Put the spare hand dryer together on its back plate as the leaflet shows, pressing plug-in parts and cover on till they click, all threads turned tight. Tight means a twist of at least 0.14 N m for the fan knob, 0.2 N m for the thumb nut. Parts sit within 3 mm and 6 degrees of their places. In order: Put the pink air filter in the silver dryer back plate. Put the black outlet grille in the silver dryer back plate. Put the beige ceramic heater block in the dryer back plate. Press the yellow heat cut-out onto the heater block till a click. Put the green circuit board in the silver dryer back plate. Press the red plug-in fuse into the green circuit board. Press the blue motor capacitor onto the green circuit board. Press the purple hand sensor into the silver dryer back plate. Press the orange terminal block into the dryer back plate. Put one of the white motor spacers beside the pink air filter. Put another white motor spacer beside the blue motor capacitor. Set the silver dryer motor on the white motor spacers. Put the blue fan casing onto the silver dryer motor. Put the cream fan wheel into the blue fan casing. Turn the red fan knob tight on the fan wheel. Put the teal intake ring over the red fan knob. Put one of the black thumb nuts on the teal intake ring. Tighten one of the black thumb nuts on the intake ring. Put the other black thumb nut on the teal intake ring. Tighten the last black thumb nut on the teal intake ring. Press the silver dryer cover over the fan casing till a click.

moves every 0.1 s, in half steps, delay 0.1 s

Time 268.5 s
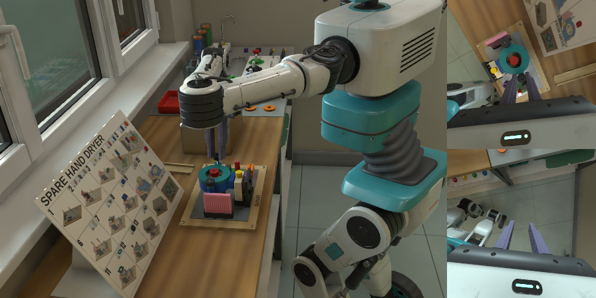C529 R600639651500600500550500587041e673592649 L482660523493599489412499548022e481589456

L498510499500516500500
L500508500500518500500
L500508500500518500500
L500508500500518500500
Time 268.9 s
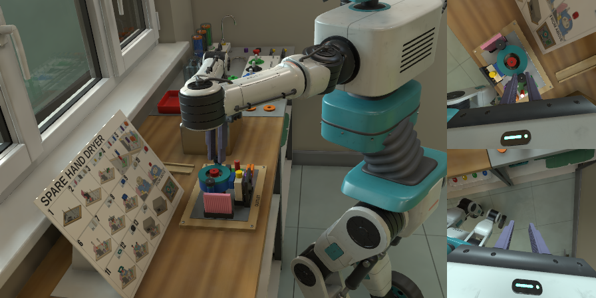C529 R600639651500600500550500587041e673592649 L482662523492599490419500559022e482590455

L498506499499516502500
L498504499500510500500
L498504499500504500500
hold
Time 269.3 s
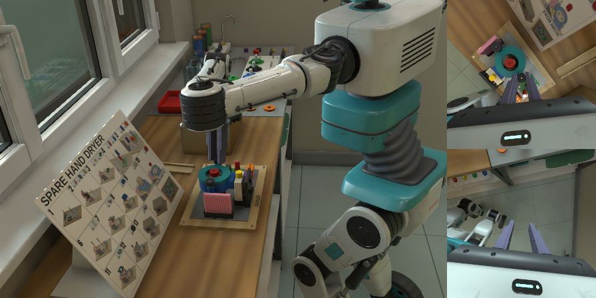C529 R600639651500600500550500587041e673591649 L482662523491599491424499565022e482590455

hold
L498504499500500500512
hold
hold
hold
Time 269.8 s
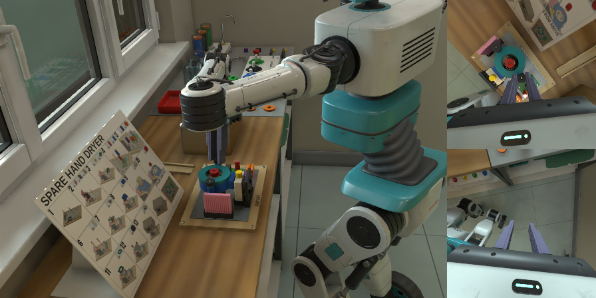C529 R600639651500600500550500587041e673592649 L482663523491599491425500566034e482590455

L500500500
hold
L502500501503500499500
L501500503508500492500
L502500501511500490500
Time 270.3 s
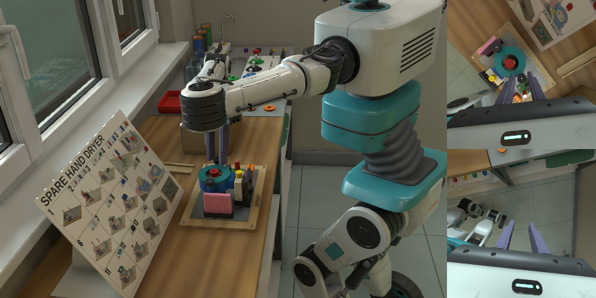C529 R600639651500600500550500587041e673592649 L482663523492599492425499566034e483590453

L502500501514500489500
L501500503510500491500
hold
hold
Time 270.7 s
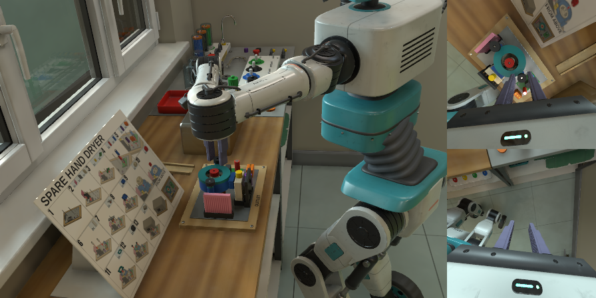C529 R600639651500600500550500587041e673592649 L482663524500600500425500566034e487592449

L500500500500500500480
hold
hold
hold
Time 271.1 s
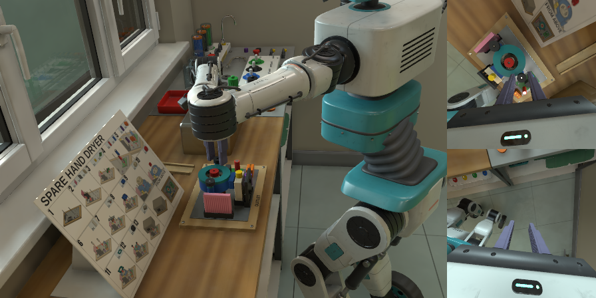C529 R600639651500600500550500587041e673592649 L482663524500600500425500566023e487592448

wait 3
L500502500
L500502500500504500490
L500504500500524500500
L500504500500552500500
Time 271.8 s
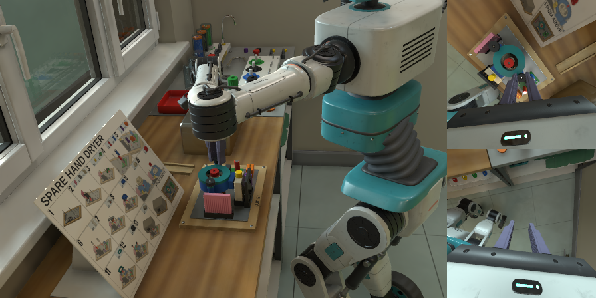C529 R600639651500600500550500587041e673591649 L482663524500600500430500571022e487592448

L500504500500578500500
L500504500501596498500
L501504498501604498500
L501504498500606500500
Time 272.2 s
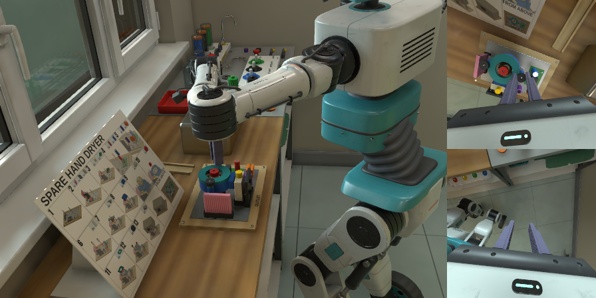C529 R600639651500600500550500587041e673592649 L482663524500600500489500599022e487592449

L501504498500606500500
L501504498501606498500
L502504496500606500500
L502504496500606500500
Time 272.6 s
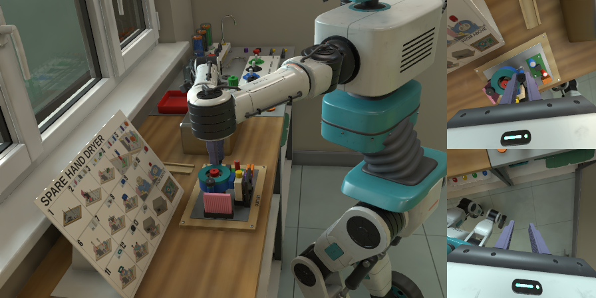C529 R600639651500600500550500587041e673592649 L482663524500600500564500577022e486592449

L500504496501606498500
L500504496500606500500
L500504496500606500500
L499504493498606499500
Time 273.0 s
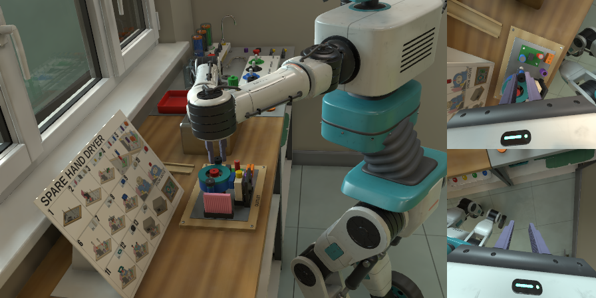C529 R600639651500600500550500587041e673592649 L482663524500600501600500508022e486592449

L498504495498606499500
L498504495500606500500
L496504494500606500500
L496504494498606499500
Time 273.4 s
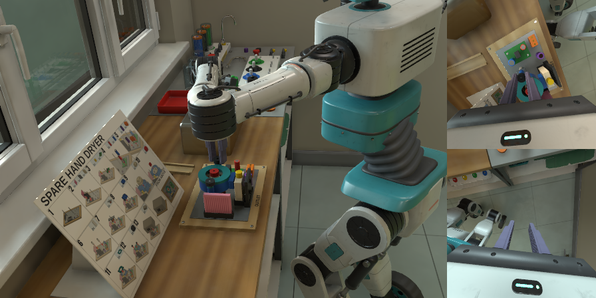C529 R600639651500600500550500587041e673592649 L483663524500600500575500434022e486592449

L496504494500604500500
L495504496500604500500
L495504496499606502500
L495504496499606502500
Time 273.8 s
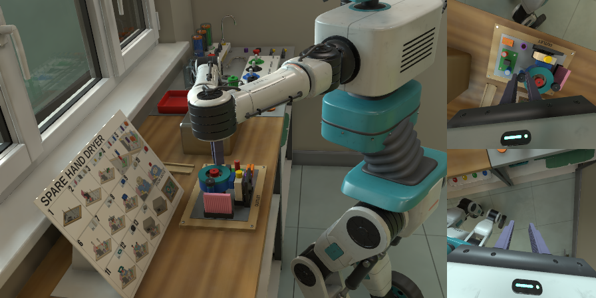C529 R600639651500600500550500587041e673592649 L483663524500600500506500400022e486592449

L495504498500606500500
L495504498500606500500
L495504498502606501500
L495504498502602501500
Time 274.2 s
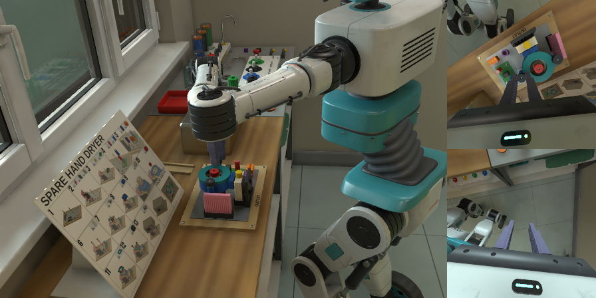C529 R600639651500600500550500587041e673592649 L483663524500600500433500426022e486592449

L496504500502586501500
L496504500502566501500
L496504500500538500500
L496504500500514500500
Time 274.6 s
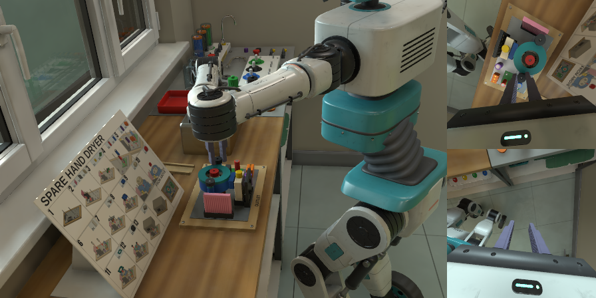C529 R600639651500600500550500587041e673592649 L483663524500600500406500467022e486592449

hold
hold
L496504500502500501512
hold
hold
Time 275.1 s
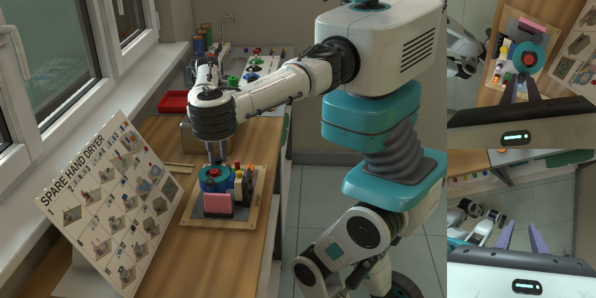C529 R600639651500600500550500587041e673592649 L483663524500600500405500468022e487592448

hold
hold
hold
L502500501500486500500
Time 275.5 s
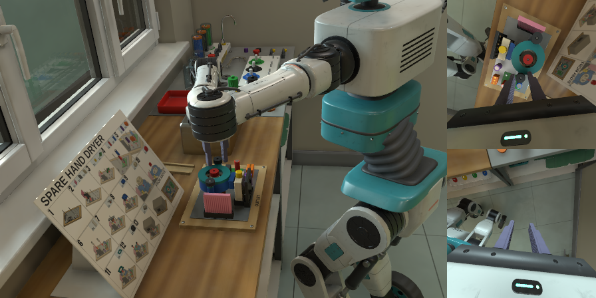C529 R600639651500600500550500587041e672592649 L482664524500600500405500468034e487592448

L502500501500462500500
L500500500500436500500
L500500500500414500500
L500500500498402499500
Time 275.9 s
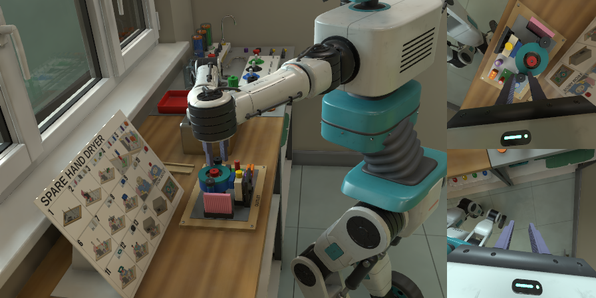C529 R600639651500600500550500587041e673592649 L482664524500600500423500436034e487592448

L500500500498400499500
L500500500499398502500
L500500500499398502500
L501500498500398500500
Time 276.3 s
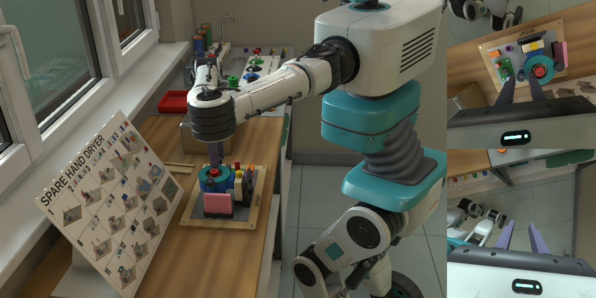C529 R600639651500600500550500587041e673592649 L482664524500600500489500401034e486592449

L500500500500398500500
L500500500500398500500
L500500500498398499500
L500500500498398499500
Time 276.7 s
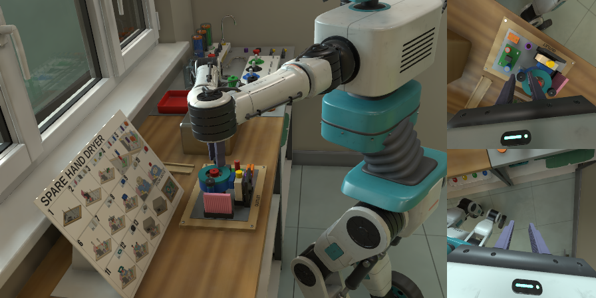C529 R600639651500600500550500587041e673592649 L482664524500600500561500421034e486593449

L500500500499398502500
L500500500499398502500
L500500500500398500500
L500502500500398500500
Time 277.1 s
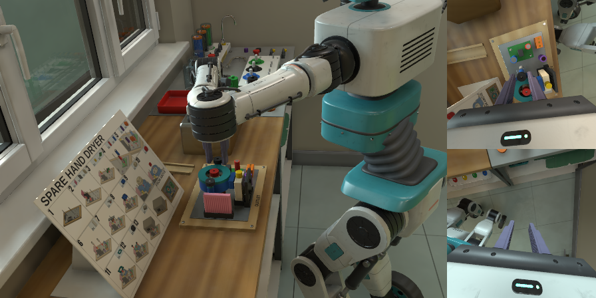C529 R600639651500600500550500587041e673592649 L482664524500600500599500487034e486593449

L500502500500398500500
L500500500500398500500
L500498500500398500500
L500500500500398500500
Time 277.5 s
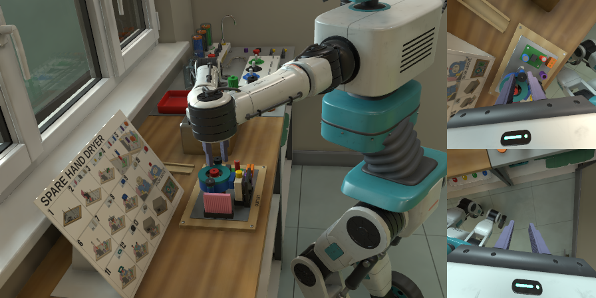C529 R600639651500600500550500587041e673592649 L482664524500600500580500560034e487593448

L500500500498398499500
L500500500500398500500
L500500500500398500500
L500500500500398500500
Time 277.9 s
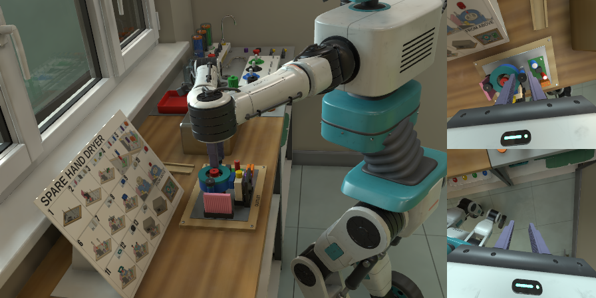C529 R600639651500600500550500587041e673592649 L482664524500600500515500599034e487593448

L500500500500398500500
L500500500500398500500
L500500500500398500500
L500500500500408500500
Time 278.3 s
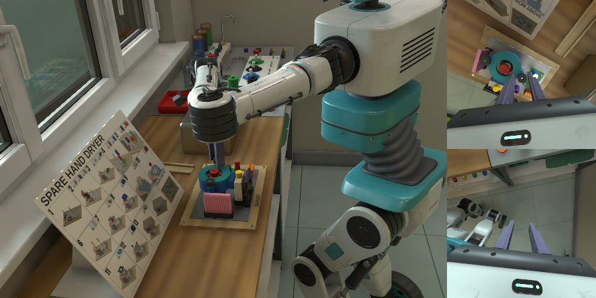C529 R600639651500600500550500587041e673592649 L482664524500600500441500581034e487593448

L500500500500426500500
L500500500500450500500
L500500500500478500500
hold
